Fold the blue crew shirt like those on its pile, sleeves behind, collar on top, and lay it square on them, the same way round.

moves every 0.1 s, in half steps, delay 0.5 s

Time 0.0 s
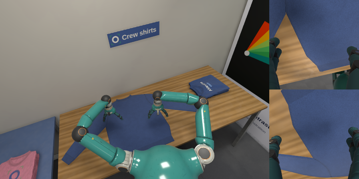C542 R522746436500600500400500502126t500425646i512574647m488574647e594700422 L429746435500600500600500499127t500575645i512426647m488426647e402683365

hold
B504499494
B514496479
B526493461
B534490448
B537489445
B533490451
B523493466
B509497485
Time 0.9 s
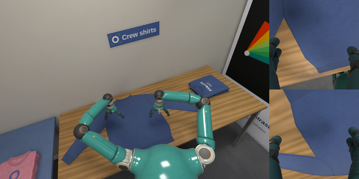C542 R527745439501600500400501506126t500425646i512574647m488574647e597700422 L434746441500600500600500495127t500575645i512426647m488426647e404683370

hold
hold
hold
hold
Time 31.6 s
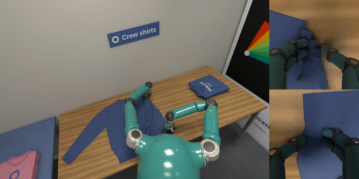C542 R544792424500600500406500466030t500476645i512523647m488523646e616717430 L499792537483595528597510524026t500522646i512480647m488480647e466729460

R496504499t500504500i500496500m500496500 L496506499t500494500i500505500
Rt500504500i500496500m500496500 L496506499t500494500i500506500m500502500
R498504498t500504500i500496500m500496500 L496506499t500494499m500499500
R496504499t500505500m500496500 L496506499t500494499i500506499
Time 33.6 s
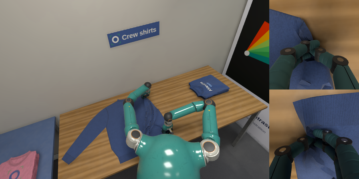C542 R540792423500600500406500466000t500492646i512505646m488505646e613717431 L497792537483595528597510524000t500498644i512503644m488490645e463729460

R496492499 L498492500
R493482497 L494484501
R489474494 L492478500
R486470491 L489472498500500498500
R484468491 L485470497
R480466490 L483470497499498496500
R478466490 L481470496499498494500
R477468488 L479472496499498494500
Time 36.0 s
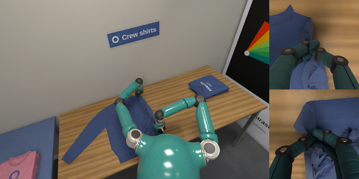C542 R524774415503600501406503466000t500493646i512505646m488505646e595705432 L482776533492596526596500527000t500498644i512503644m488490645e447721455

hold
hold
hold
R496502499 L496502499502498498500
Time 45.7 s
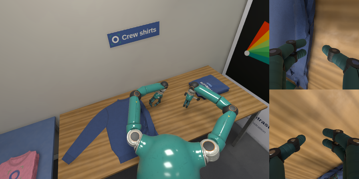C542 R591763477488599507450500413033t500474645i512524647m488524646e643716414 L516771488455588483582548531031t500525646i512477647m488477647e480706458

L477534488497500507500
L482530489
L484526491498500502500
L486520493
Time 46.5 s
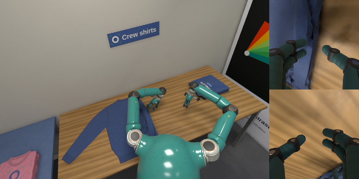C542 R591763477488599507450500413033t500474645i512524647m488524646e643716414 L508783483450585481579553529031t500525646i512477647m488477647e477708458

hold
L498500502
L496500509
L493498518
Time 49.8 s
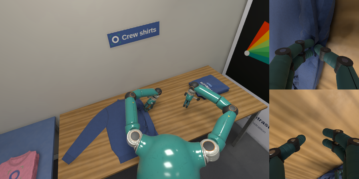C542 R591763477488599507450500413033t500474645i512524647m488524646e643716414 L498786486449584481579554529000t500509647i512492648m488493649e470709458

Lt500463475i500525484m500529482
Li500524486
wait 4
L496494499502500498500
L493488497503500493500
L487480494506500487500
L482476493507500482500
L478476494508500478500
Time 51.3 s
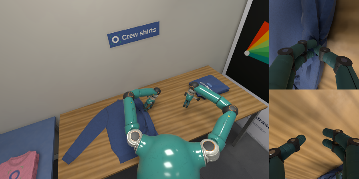C542 R591763477488599507450500413033t500474645i512524647m488524646e643716414 L497784485454587483582549530000t500507647i512497646m488495648e465707457

L480492492506500480500e447492470
L487496494505500485500
L489498496504500489500
hold
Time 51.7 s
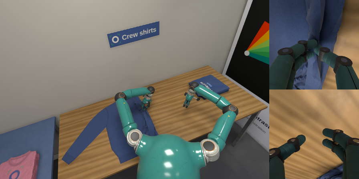C542 R591763477488599507450500413033t500474645i512524647m488524646e643716414 L493779483470595489589532533000t500507647i512497646m488495648e449703452

hold
hold
hold
hold
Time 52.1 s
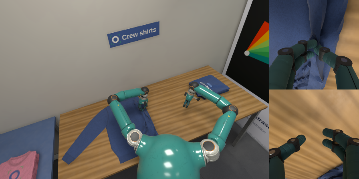C542 R591763477488599507450500413033t500474645i512524647m488524646e643716414 L489778482485599495593516534000t500507647i512498646m488495648e437702445

L496500499501500496500
L489502496502500491500
L482502493505500485500
L478504492508500480500
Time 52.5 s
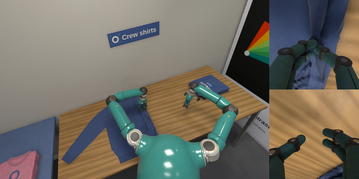C542 R591763477488599507450500414033t500474645i512524647m488524646e643716414 L488778482487599495593514534000t500507647i512498646m488495648e435702444

L474508491509500476500
L471512489509500474500
L471514487509500474500
L471516487511500471500
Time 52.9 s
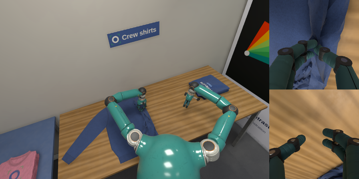C542 R591763477488599507450500413033t500474645i512524647m488524646e643716414 L486778481493600497594508534000t500507647i512498645m488495648e430703441

L471520489511500471500
L471524489509500472500
L474524491509500476500
L478522492508500478500
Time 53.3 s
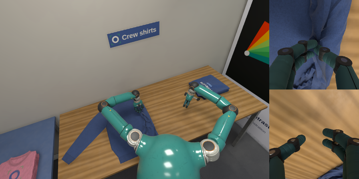C542 R591763477488599507450500413033t500474645i512524647m488524646e643716414 L482780479509600503593490534000t500507647i512498645m488495648e421705433

L484520493505500483500t500469478i500513492
L489516496504500489500
hold
L498502498
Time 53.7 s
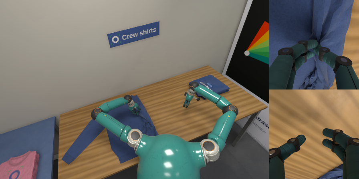C542 R591763477488599507450500413033t500474645i512524647m488524646e643716414 L476784477529595511589469533000t500504646i512504642m488495648e410709421

hold
hold
hold
hold
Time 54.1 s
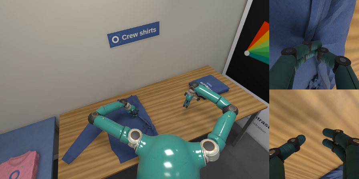C542 R591763477488599507450500413033t500474645i512524647m488524646e643716414 L473788476539591515585458532000t500503645i512506642m488494648e405711413

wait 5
L496504499501500496500
L493506497503500493500
L491506496
L491506496502502498500
hold
hold
hold
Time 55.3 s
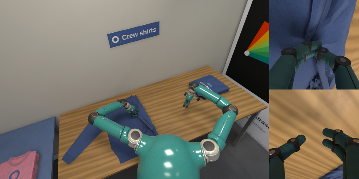C542 R591763477488599507450500413033t500474645i512524647m488524646e643716414 L473788476540590515585457531000t500503645i512506642m488494648e405711412

hold
hold
Lt500472480i500511493m500528484
Lt500485489i500499498m500515491
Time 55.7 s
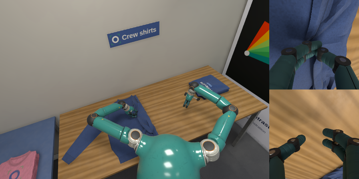C542 R591763477488599507450500413033t500474645i512524647m488524646e643716414 L471789475543589516584454530000t500503645i512506642m488494648e404711410

Lt500508498i500481503m500495497
Lt500521501i500471505m500483499
Lt500524502m500482499
Lt500522503i500478506m500484501
Lt500508500m500493500
Lt500501500m500499500
Li500498500
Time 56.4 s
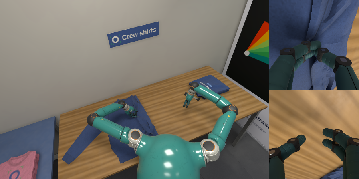C542 R591763477488599507450500413033t500474645i512524647m488524646e643716414 L471789475543589516584454530000t500503643i512504641m488492647e404711410

hold
hold
L500498500
L498494498
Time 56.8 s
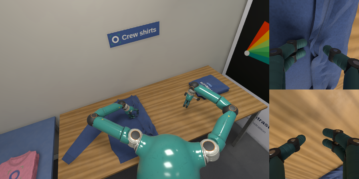C542 R591763477488599507450500413033t500474645i512524647m488524646e643716414 L471789475543589516584454530034t500527645i512478647m488475647e404711410

L496492499
L493488497498500500500
L489482498498500502500
L487474498497500507500
L487464498496500511500
L488454500495500515500
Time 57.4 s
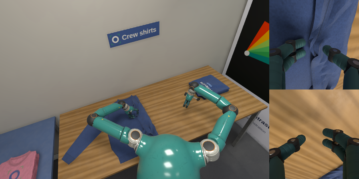C542 R591763477488599507450500413033t500474645i512524647m488524646e643716414 L471788475543589516584454530033t500525645i512476647m488476646e404711410

L493452505494504520500
L498452511492510524500
L501454514493512526500
L505456517493510526500
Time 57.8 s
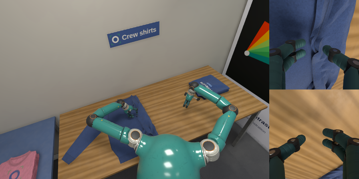C542 R591763477488599507450500413033t500474645i512524647m488524646e643716414 L469785474541590515585457531033t500525645i512476647m488476646e403711408

L508462521492510524500
L513466524494512524500e539480553
L515474524494510522500e540478549
L516480521495508517500
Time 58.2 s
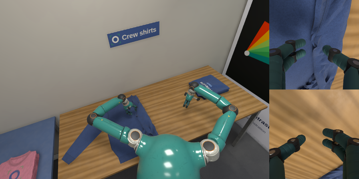C542 R591763477488599507450500413033t500474645i512524647m488524646e643716414 L467775475528595510591470529033t500525645i512476647m488476646e405709412

L514488518496506513500
L511492514498504511500
hold
L502500502
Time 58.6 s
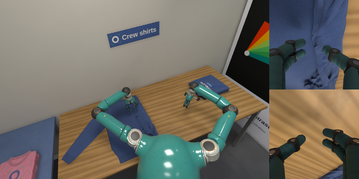C542 R591763477488599507450500413033t500474645i512524647m488524646e643716414 L469766480509600503597491521033t500525645i512476647m488476646e414705425

L500500500
hold
B500500501
R500500500 B500501506
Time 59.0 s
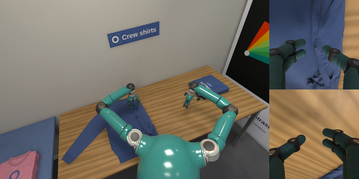C542 R591763477488599507450500413033t500474645i512524647m488524646e643716414 L471763483500600500598500518033t500525645i512476647m488476646e419703430

B500503514
B500505523
B500506532
B499508540
B499509547
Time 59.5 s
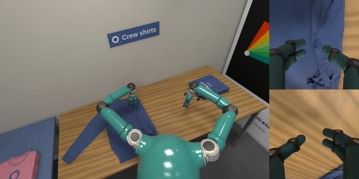C542 R591763477488599507450500413033t500474645i512524647m488524646e643716414 L471763484500600500598500518033t500525645i512476647m488476646e419703430

B499511554
B500512561
B500513567
B499514572
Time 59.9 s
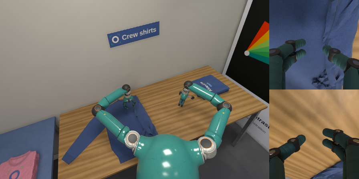C542 R578763482487599506457500410033t500474645i512524647m488524646e637716422 L458763479500600500597500526033t500525645i512476647m488476646e412703424

B499515576
B499515579
B499516582
B499516583
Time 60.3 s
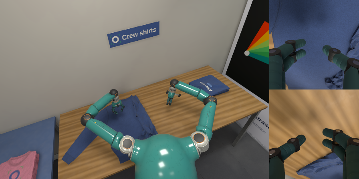C542 R549763489486599504473500404033t500474645i512524647m488524646e619716439 L432763466500600500591500542033t500525645i512476647m488476646e396703405

B499516583
B498516581
B498516580
B499515577
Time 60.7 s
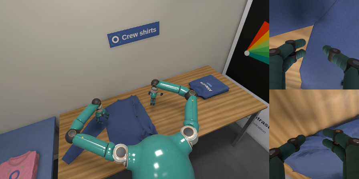C542 R509763491486599500496500400033t500474645i512524647m488524646e589716457 L400763441500600500579500561033t500525645i512476647m488476646e380703374

B499514574
B499513570
B499513564
B500512558
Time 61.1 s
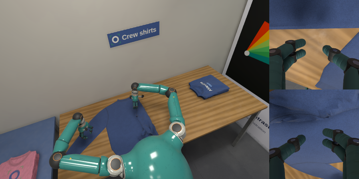C542 R462763480486599496523500403033t500474645i512524647m488524646e543716471 L371763403500600500559500581033t500525645i512476647m488476646e369703328

B500510551
B500508544
B500507536
B500505528
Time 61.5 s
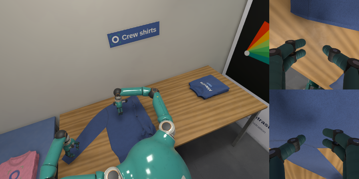C542 R433763466487599494541500409033t500474645i512524647m488524646e518716472 L358763373500600500543500590033t500525645i512476647m488476646e370703303

B500504519
B500502510
hold
hold
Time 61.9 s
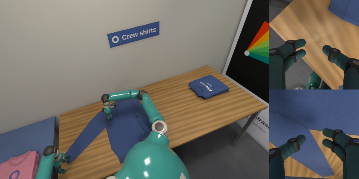C542 R412763451488599492554500416033t500474645i512524647m488524646e493716470 L351763348500600500529500596033t500525645i512476647m488476646e374703279

hold
hold
hold
R505500507500506500500 L497502505
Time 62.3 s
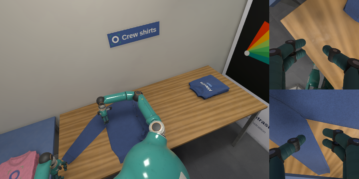C542 R405763446489599492558500419033t500474645i512524647m488524646e484716468 L350763340500600500524500597033t500525645i512476647m488476646e376703270

R511498514500512500500t500508498i500493498m500494498 L494502509500502500500
R519498523500518500500t500502500i500497500m500497500 L491504514500504500500
R524498528500524498500t500507499i500494499m500494499 L488504521500504500500
R530496537500530498500t500517494i500486496m500486496 L485506525500504500500
R532496540500534498500t500502500i500498500m500499500 L483506526500506500500
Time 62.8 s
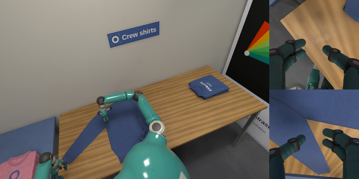C542 R406763446488599492558500419033t500474645i512524647m488524646e484716468 L350763340500600500524500597033t500525645i512476647m488476646e376703270

R535496542500536500500t500495502i500503501m500503501 L481508528500506500500
R535496542500538500500t500490504i500508503m500508503 L481508528500506500500
R533496544500538498500 L481508528500506500500
R533496542500536498500m500502501e536486505 L483506528500506502500
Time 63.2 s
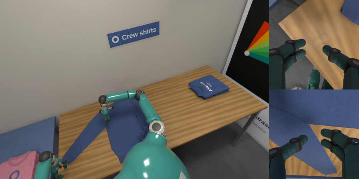C542 R409763450488599493547500412025t500479644i512520646m488520646e489716470 L348764343500600500526500596033t500525645i512476647m488476646e375703274

R535496542500536498500 L483508528500506502500
R535494542500536498500 L481506526500506500500
R535496542500536498500 L481508526500506500500
R533496542500536500500 L481508528500506500500
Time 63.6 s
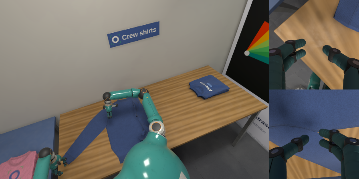C542 R417762459487599497522500402021t500480645i512518646m488519646e497715472 L344765349500600500530500595033t500525645i512476647m488476646e373704280

R535496544500536500500 L481508528500506500500
R535496544500536498500 L481506528502506500500
R533496542500536498500 L483506528502506502500
R533496542500536498500 L483508528500506502500
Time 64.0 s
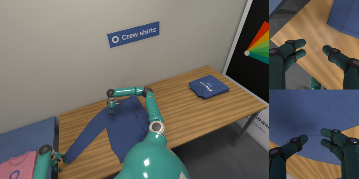C542 R424761469488599500495499400025t500479645i512520647m488521647e505713473 L340767355500600500535500594033t500525645i512476647m488476646e371705287

R535496542500536498500 L481508528500506500500
R535496544500536498500 L481506528500506500500e499502537
R533496544502536500500 L481506528500506500500
R533496542502536500500e522492498 L481506528500506500500
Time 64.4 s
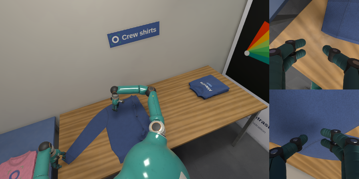C542 R432760478488599503468499405025t500479645i512520647m488521647e512713474 L336768361501600500539500592033t500525645i512476647m488476646e369706294

R530496537500534498500e518488497 L484508523500504500500
R525496532500528498500e512494498 L486506521500504502500
R519498525500520500500 L489504516500504502500
R516498517500514500500 L492502512
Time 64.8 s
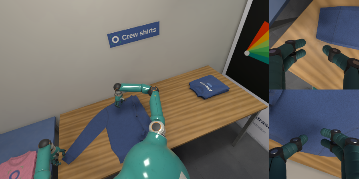C542 R439759487491599505444499417025t500479645i512520647m488521647e517713474 L332770367500600500543500590033t500525645i512476647m488476646e368707302

R508498509500508500500
hold
hold
hold
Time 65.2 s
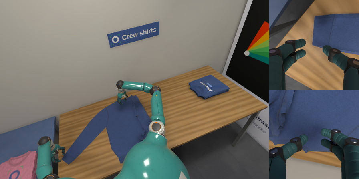C542 R445758496493599508425500434025t500479645i512520647m488521647e521711474 L328771372500600500546500589033t500525645i512476647m488476646e368709309

L501510504
L504522507500502500500
L504536511
L505544515
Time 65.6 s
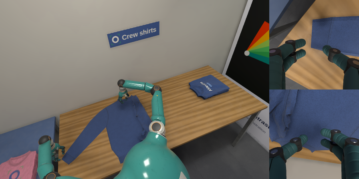C542 R448758498494599508421500439025t500479645i512520647m488521647e522711473 L327772373500600500547500588033t500525645i512476647m488476646e368710311

L505550517
L507550517500502500500
L505538513
L504528507
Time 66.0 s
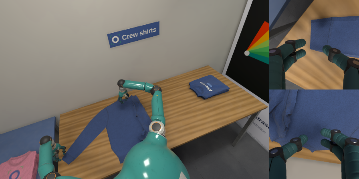C542 R447758498494599508421500439025t500479645i512520647m488521647e522711473 L328775375500600500548500588033t500525645i512476647m488476646e368711312

L501522504
L500520502
L500518500
L500514500
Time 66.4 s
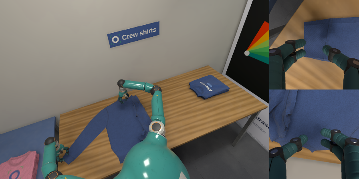C542 R447758498494599508421500439025t500479645i512520647m488521647e522711473 L329786378500600500549500587033t500525645i512476647m488476646e367716315

L500510500
L500508500
hold
hold
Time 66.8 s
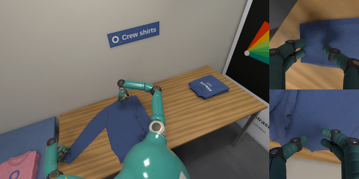C542 R447758498494599508421500439025t500479645i512520647m488521647e522711473 L329790379500600500549500587033t500525645i512476647m488476646e367718316

hold
L500502502t500495500i500506500m500505500
L501506504
L503506505
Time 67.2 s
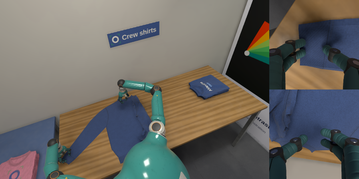C542 R447758498494599508421500439025t500479645i512520647m488521647e522711473 L329792379500600500549500587033t500525645i512476647m488476646e367719316

L503504505t500495500i500505500m500505500
L503504505t500495500i500505500
L503504505i500505500m500504500
L505504505t500495500i500505500m500504500
L505502505t500495500i500505500m500504500
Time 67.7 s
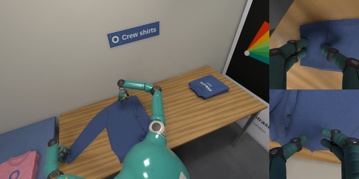C542 R447758498494599508421500439025t500479645i512520647m488521647e522711473 L329792379500600500549500587024t500521645i512481647m488480646e367720317

L503502505t500495500i500505500m500504500
L503504505t500495500i500505500m500504500
L503504505t500495500i500505500m500504500
L503502505t500495500i500505500m500504500
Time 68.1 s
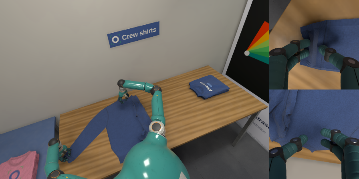C542 R448758498494599508421500439025t500479645i512520647m488521647e522711473 L330792380500600500549500587016t500517645i512485647m488484646e367720317

Lt500495500i500505500m500504500
Lt500495500i500505500m500504500
L500504500t500494500i500506500m500505500
Lt500498499i500507499m500505500
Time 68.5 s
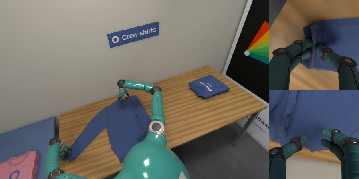C542 R448758498494599508421500439025t500479645i512520647m488521647e522711473 L331792382500600500549500587005t500511645i512491646m488488646e367720318

Li500502499m500505500
Lm500506499
Lt500496498i500504498m500502499
Lt500484493i500513495m500510495
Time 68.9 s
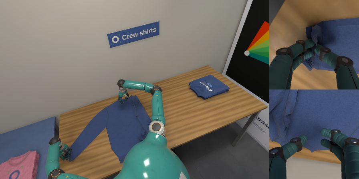C542 R448758498494599508421500439025t500479645i512520647m488521647e522711473 L331792382500600500549500587000t500508646i512493647m488492647e368720319

Lt500473485i500522489m500519490
Lt500466477i500528484m500525485
Lm500525485
hold
L502502500
L504492501500502500500
L511480504500504500500
L518466507500506500500
L524454509500508500500e503470495
L533448510500512500500e507462495
